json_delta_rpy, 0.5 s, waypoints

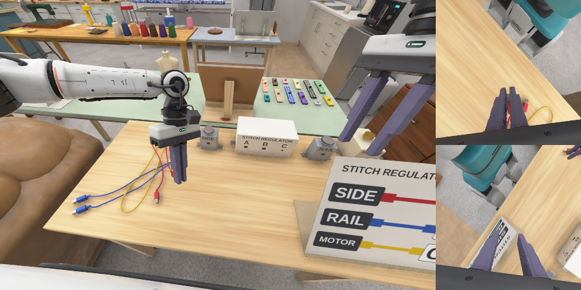R 374 -235 1134, -34 12 -93, 87 42 -26, 39. L 370 144 938, -46 -2 -89, -73 58 36, 7. Base. Head 6 48. Camera 148 8 1346, 66 7 -74, 11 -99 0

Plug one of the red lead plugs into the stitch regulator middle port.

{"right": {"position": {"x": 7.1, "y": 35.2, "z": 2.9}, "rotation": {"roll": -9.3, "pitch": -14.2, "yaw": 20.3}}, "left": {"position": {"x": 32.2, "y": -48.9, "z": 0.0}, "rotation": {"roll": 6.8, "pitch": 14.9, "yaw": 27.0}, "grip": 0.00}, "base": {"forward": -0.2, "left": 0.0, "turn_left": 0.0}}
